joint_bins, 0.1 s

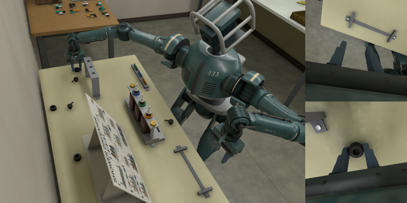R joints 78 84 -92 48 -81 79 -102, 324 -729 16, 0 0 -100, 90 -43 0, 33. L joints 118 63 -96 109 109 -103 31, 400 291 231, 0 -1 -100, -30 -95 0, 44. Torso joints 293. Base. Camera 1009 407 995, -58 -43 -69, -67 74 9

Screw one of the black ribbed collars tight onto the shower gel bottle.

128 128 128 128 128 128 128 0 128 128 128 128 128 128 128 101 128 128 128 128
